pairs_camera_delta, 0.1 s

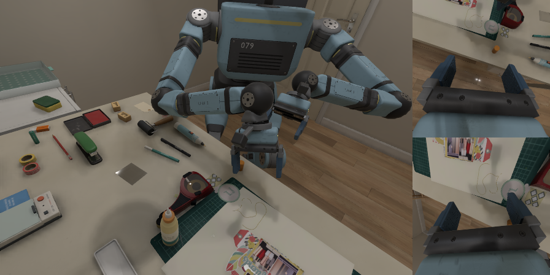R 128 79 518, 5 98 19, -92 -3 39, 94. L 233 -30 643, -50 85 -15, -81 -40 43, 94. Camera 493, 6 -79 -61

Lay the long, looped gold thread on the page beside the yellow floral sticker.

done
